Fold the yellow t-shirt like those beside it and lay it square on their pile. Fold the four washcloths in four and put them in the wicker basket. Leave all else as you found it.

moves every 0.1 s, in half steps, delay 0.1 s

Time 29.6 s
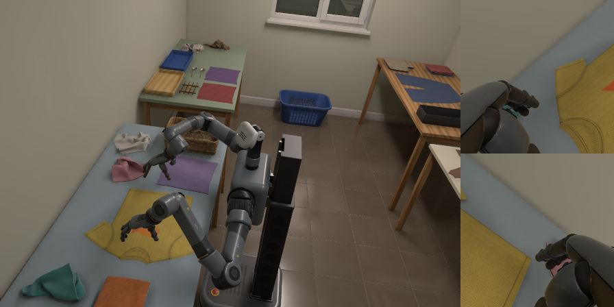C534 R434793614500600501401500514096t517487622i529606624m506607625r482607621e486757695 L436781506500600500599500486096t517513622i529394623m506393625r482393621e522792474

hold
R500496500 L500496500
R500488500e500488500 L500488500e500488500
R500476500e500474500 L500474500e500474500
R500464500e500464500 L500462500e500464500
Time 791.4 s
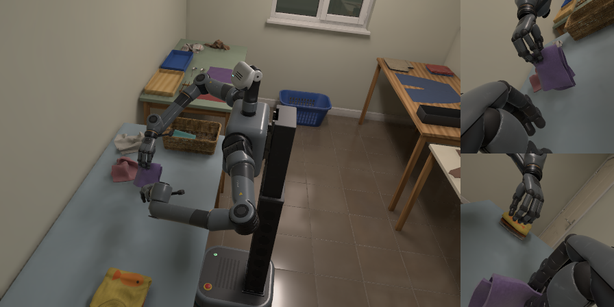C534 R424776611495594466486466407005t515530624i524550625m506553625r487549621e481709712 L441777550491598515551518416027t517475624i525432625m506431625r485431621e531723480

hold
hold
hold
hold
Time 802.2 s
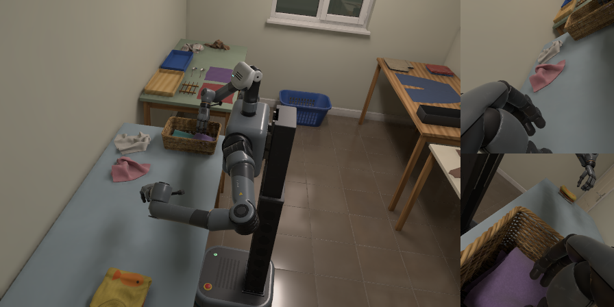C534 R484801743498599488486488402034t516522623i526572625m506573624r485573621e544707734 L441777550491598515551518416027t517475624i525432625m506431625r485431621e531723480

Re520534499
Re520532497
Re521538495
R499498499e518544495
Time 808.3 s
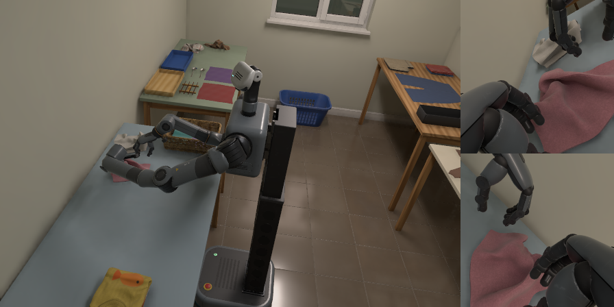C534 R406796663484599498402484486036t517521623i526573625m506573624r485574621e521778682 L381802631498600503545504411036t517480624i526427625m506427625r485426621e455744549

R479460447495476534500e508496518
R481456441494476538500e509496520
R486452440493476540500e512496522
R491448439491478541500e511494524
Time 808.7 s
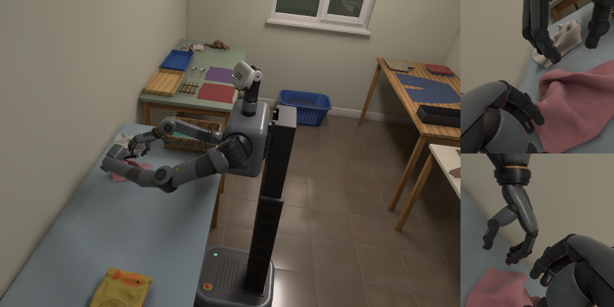C534 R400787651460591490414459471036t517521623i526573625m506573624r485574621e522777686 L381802631498600503545504411036t517480624i526427625m506427625r485426621e455744549

R497444442487482543500e511492527
R501444449484486543500e512490528
R506444459483492542500e514490529
R508448471480500539500
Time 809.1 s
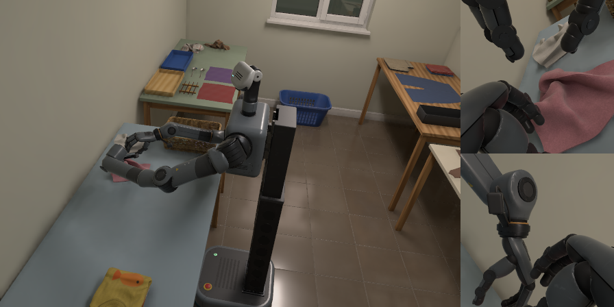C534 R399774639436573476435432466036t517521623i526573625m506573624r485574621e525775691 L381802631498600503545504411036t517480624i526427625m506427625r485426621e455744549

R511454488478506535500
R512464508480514530500
R508474529481524526500e515484534
R506482552481532520500e511480535
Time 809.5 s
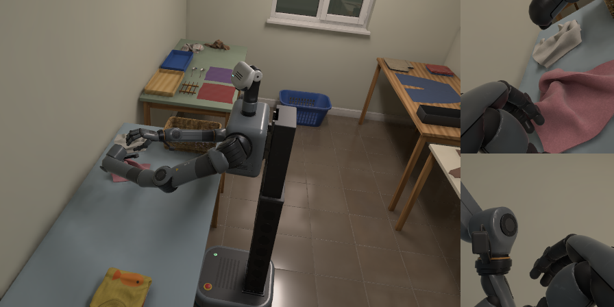C534 R401764638419552472452414481036t517521623i526573625m506573624r485574621e528772698 L381802631498600503545504411036t517480624i526427625m506427625r485426621e455744549

R496488576483540509500e505480535
R488486585489542500500e496484527
R478490584493538490500e488488516
R474496577494534483500e483490509
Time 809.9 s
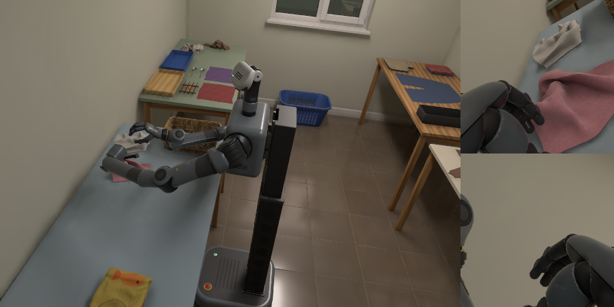C534 R399761654411546491454411504036t517521623i526573625m506573624r485574621e528769704 L381802631498600503545504411036t517480624i526427625m506427625r485426621e455744549

R474506569495530479500e480490506
R478520559496526472500
R484532551499520466500 L500500500
R491540541500516462500
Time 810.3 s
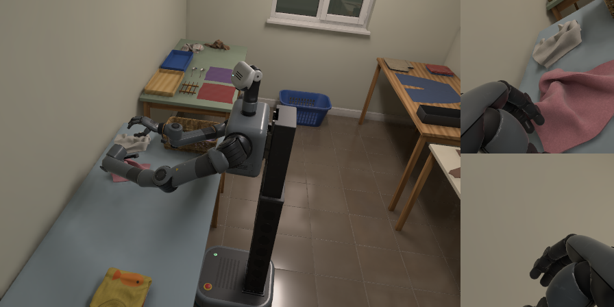C534 R394764669421561506441421517036t517521623i526573625m506573624r485574621e524766705 L381802631498600503545504411036t517480624i526427625m506427625r485426621e455744549

R497548530500510459500e482492505
R502554518502504458500e483496500
R510556510502500458500e483494503
R516556501502496458500e483490506
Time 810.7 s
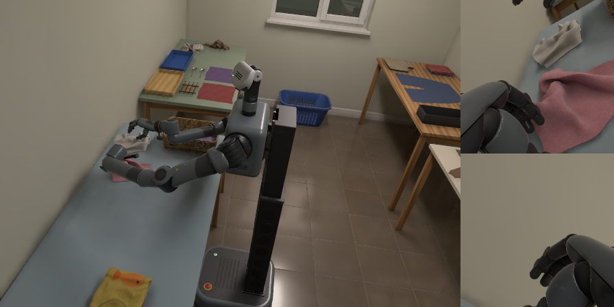C534 R394776675443581510421442520036t517521623i526573625m506573624r485574621e520765706 L381802631498600503545504411036t517480624i526427625m506427625r485426621e455744549

R520554497502492458500e485490505
R522550491502490460500e483492503
R524548487500488462500e484494502
R524546487498488465500e486494500
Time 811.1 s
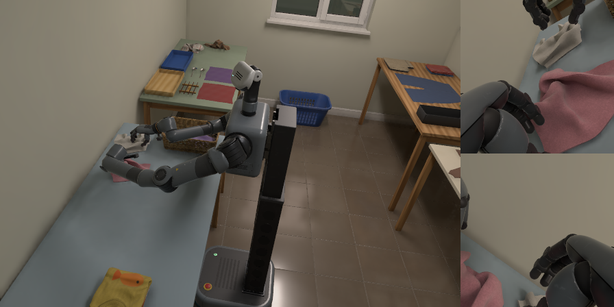C534 R399788673469595509406468514036t517521623i526573625m506573624r485574621e517763707 L381802631498600503545504411036t517480624i526427625m506427625r485426621e455744549

R522540488495490470500e490496499
R521538490495492473500e491498497
R518532490492494476500e490500496
R514526491492496482500e493500496
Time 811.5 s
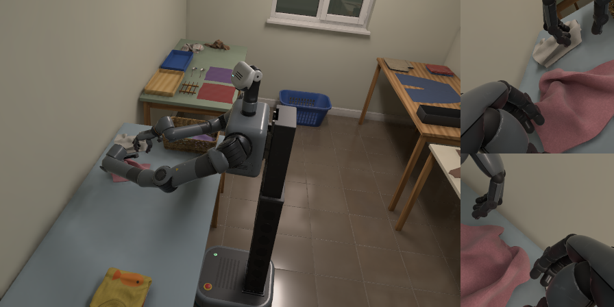C534 R405797671490599504401490508036t517521623i526573625m506573624r485574621e515763707 L381802631498600503545504411036t517480624i526427625m506427625r485426621e455744549

R510520493494498486500e494500497
R508514494495498490500e494500497
R506508497497498494500e497502497
hold
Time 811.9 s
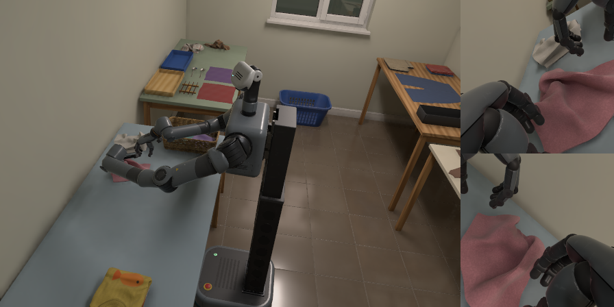C534 R407801669499600500400499506036t517521623i526573625m506573624r485574621e514763706 L381802631498600503545504411036t517480624i526427625m506427625r485426621e455744549

hold
hold
R501506501i500499500r500497500 L492506509t500498500m500501500r500503500
R501516501501500499500t500506500i500496500m500499500 L485514519499500499500t500494499i500503500m500502499
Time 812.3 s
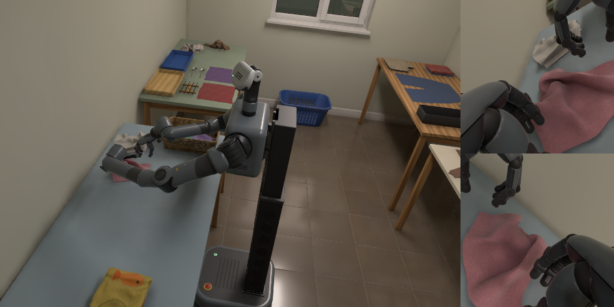C534 R407802669500600500400500506036t517521623i526573625m506573624r485573621e514763706 L381803631498600503545504411036t517479624i526427625m506427625r485427621e455743551

R500526503t500501500i500498500m500498500r500498500 L482520527497500500500t500498500i500502500m500502500
R497530503t500504500i500498500 L480526527497498500500t500497500m500501500
R500536503t500510498i500494498m500496499 L485532522t501493499i500503500m500503500
R501538499t499500500i500499500m500500501 L490536513497498500500t500501500i500501500m500501500
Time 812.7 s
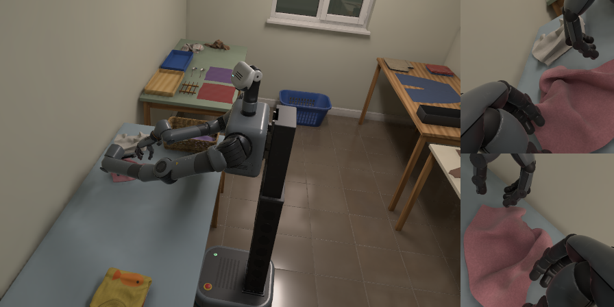C534 R407808670501600500400501506027t517527623i525568624m506571624r485571621e515764705 L377808636500600502546502411028t517474623i526429625m506430625r485429621e455741564

R501534499t500496501i500502501m500500501 L493534507
R501528499 L497530506m500499500
R501518501i500502500 L500518503
Rt500499500 L500506500
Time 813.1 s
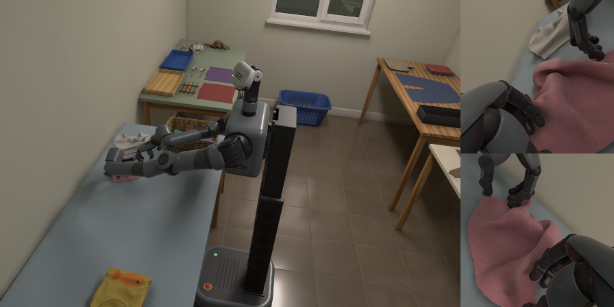C534 R407815670501600500400501506031t517523624i526570625m506571625r485571621e516766703 L376814637500600501546501411030t517477623i526430625m506430624r485429621e456739573

hold
hold
hold
hold
R500506500 L500506500
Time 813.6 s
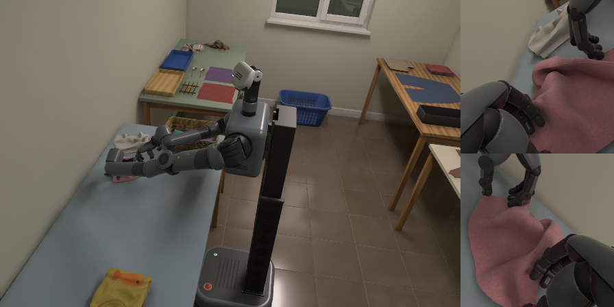C534 R407815670500600500400500506032t517523624i526571625m506571625r485571621e516766703 L376814637499600501546501411031t517477623i526430625m506430624r485429621e456739573

R500512500 L500512500501500501500
R500514500 L501514501
R500514500499502501500 L500514500
R500514497 L503512500
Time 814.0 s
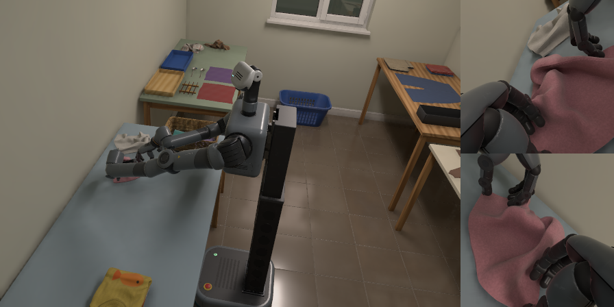C534 R407817670500600500400500506032t517523624i526571625m506571625r485571621e516766702 L376817637499600502546502411031t517477623i526430625m506430624r485429621e457738577

R500514500500500500500 L503510500
hold
R501510499
Li500499500
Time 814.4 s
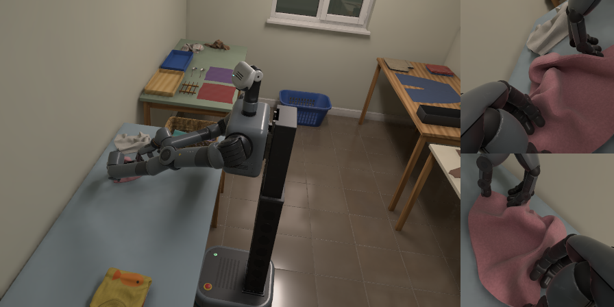C534 R407818670499600500400499506031t517523624i526570624m506571625r485571621e516767702 L376817638498600502546503411031t517477623i526430624m506430624r485429621e457737579

hold
Rt500503500i500499501m500497500r500497500 Lt500497500i500501500m500502500r500503500
Rt500505500i500496500m500495500r500495500 L500504497t500495500i500504500m500504500r500505500
R503508500m500495500 L501506496r500505500
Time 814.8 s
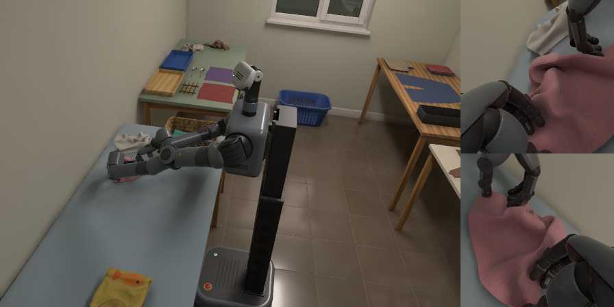C534 R407818669499600500400499506027t517525624i526569625m506568625r486568621e516767702 L376817638498600502546503411027t517475623i526431624m506431624r486432621e457737579

Rt500504500i499495500m500495500r500495500 L501506493t500496500i500504500m500504500r500505500
R506508500t500504500m500495500r500495500 L503506491t500497500i500504500m500504500r500505500
Rt500504500i500495500m500495500r500495500 Lt500497500m500504500r500505500
R504508501t500504500i499494500m500495500r500495500 L503506494t500496500i500504500m500504500r500505500
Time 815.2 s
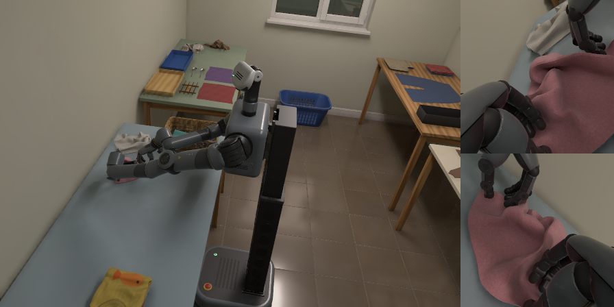C534 R408818669499600500400499506018t517529624i525565625m506562625r486562621e516767702 L377818637498600502546503411018t517470623i525436624m506436624r486438621e457740574

R504508501t500505500m500495500r500495500 L503508494t500496500i500504500m500504500r500505500
R506508503t500505500i499494500m500495500r500495500 L503508494t500496500i500504500m500504500r500505500
Rt500505500i499494500m500495500r500495500 L503506491t500496500i500504500m500504500r500506500
R504510501t501505500i499493500m500494500r500495500 L503506491t500496500i500504500m500504500r500506500
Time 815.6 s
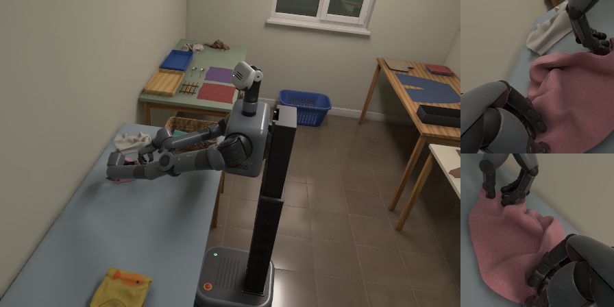C534 R408818669499600500400499506008t516534624i525559625m506556625r487556621e517767702 L377818636498600502546503411009t517466624i525440625m506440624r487445621e457742571

R506510500t501506499i499493499m500494499r500495500 L504508493t500496500i500505500m500504500r501506500
Rt500507499i499492499m500493499r500495500 L503508494t500495500i500505500m500504500r501506500
R506508500t500504499m500493499r500495500 L503508494t500495500i499506500m500504501
Rt501514496i499491497m500495498 L501508493t500494499i499507499m500505500
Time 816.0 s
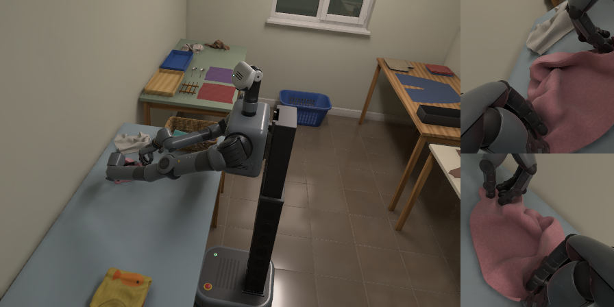C534 R409818669499600500400499506002t517535624i524554626m506552626r487550621e517767702 L377818635498600502546503411004t516464624i524443626m506444625r487452621e457743569

R504510501t503526490i499484493m500492495 Lt500495499i500503499m500506500
Rt504534485i498480491m500490494r500499500 L503510494t501497499m500507499
R501508501 Lt501490497i499507498m500503498
Ri499486493 Lt503479492i499514495m500505496
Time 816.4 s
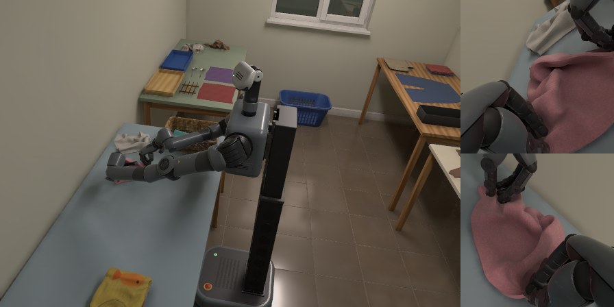C534 R409818669500600500400500506000t515544622i524548624m506549624r487548621e518767702 L378818635498600502546503411002t516465625i524444626m506447626r487453621e457743568

Lt504468487i498519492m500508495
Ri499485493 Lt505467485i498520491
Lm500510495
hold
R499506501 L500508497
R500498500 L500500497
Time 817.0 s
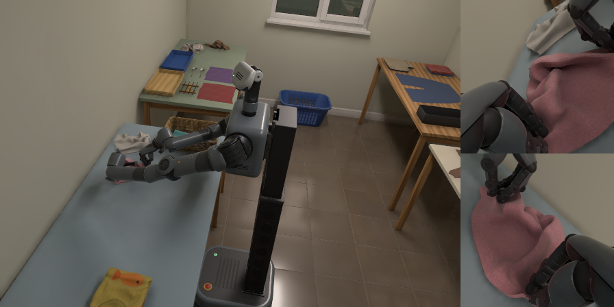C534 R409818669500600500400500506000t515544622i524549624m506549624r487548621e517767702 L378818635498600502546503411000t515461624i524445626m506445625r487453621e457743568

R500486500 L501490496498500496500
R500474500500502500500 L503478494
R500464497500504500500 L503466494
R501460493500504500500 L504462490500498500500t506478489
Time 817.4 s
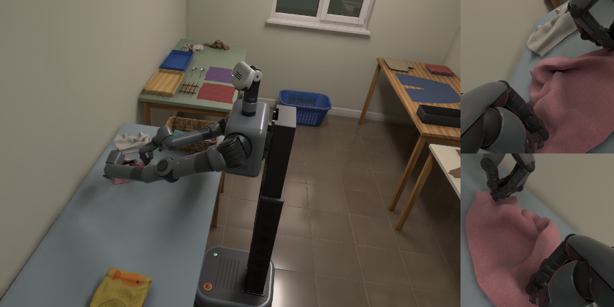C534 R409813669500600500400500508000t515544622i524549624m506549624r487548621e517766703 L378813634500600501546501411000t514453621i524450624m506447625r487453621e456743563

R503460491500504500500 L505460489503494500500
R503462489500506500500 L507462487503494500500
R501466487t505520491i499488494m500495497r500504500 L505466486504496501500
R501472487501504499500 L505472486501496501500r500496500
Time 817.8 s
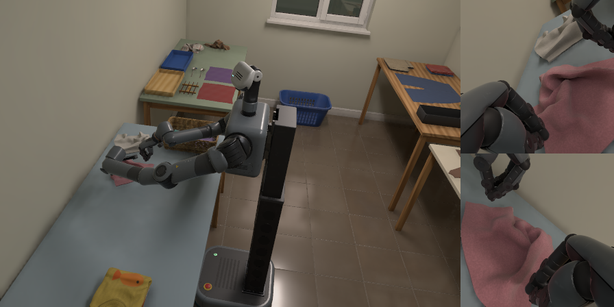C534 R410805667500600500401500511000t515544622i524549624m506549624r487549621e516766703 L379805632499600503550504413000t514453621i524450624m506447625r487453621e455743553

R503478489t505519492i499488494 L507478487501496501500
R503488491500502500500t503513494i499492496m500497498 L504486493
Rt502505497i500496498m500499499 Lt506481491i499513494m500508496
Rt501497500i500501500m500501500 Lt504488495i499508497m500505498
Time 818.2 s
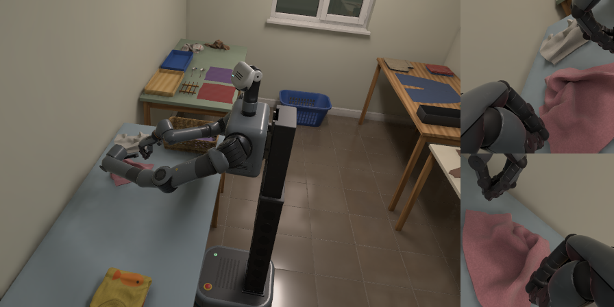C534 R410802665500600500401500513000t515544622i524551624m506551625r487552621e515766702 L380802630498600504551505414000t514453621i524450624m506447625r487449621e455743548

Rm500501500 Lt503496498i500504499m500502499
Lt502504500i500500501m500501500
R500500500 Lm500501500
R500500500500496500500t500497500i500502501m500503501r500502500 L500498500500502500500t501504500i500498500m500498500r500497500
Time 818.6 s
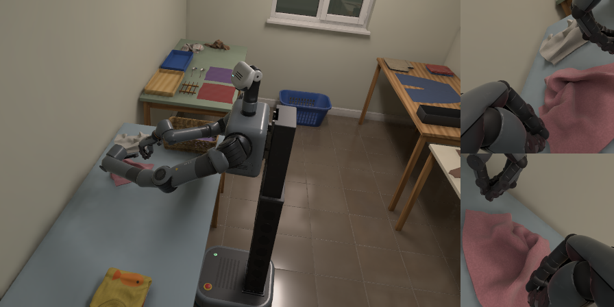C534 R410802665500600500401500513000t516541622i524552625m506552625r487552621e515766702 L380802630498600504551504414000t515457622i524449625m506447625r487449621e455743548

R499498501500490500500t500488501i501512502m500513502r499511501 L499498504500506500500t500513502i501487502m500488502r499492500
R497498503500484500500t500478501i502522501m500522501r498521500 L497498506500510500500t500523501i502480502m500483501r498482500
R496498504499480501500t500477501i502521500m500517500 L496498507499512499500t501524501i502479501m500482500r498481500
R495498506499476501500t500485500i501515499m500512499r499509499 L496498507499514499500t501516500i501485500m500488499
